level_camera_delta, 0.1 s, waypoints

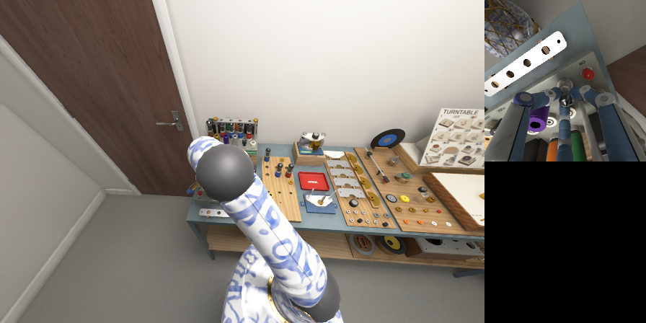R -156 656 412, -3 100 3, -43 -4 90, 13, tips 0 -15 146, 14 9 146, -11 5 145. Base. Head 3 48. Camera 1614, 0 74 67, 100 0 0

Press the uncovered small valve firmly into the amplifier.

R499512501500500499511t500529482i465480472m532483472 B500500500 E501500
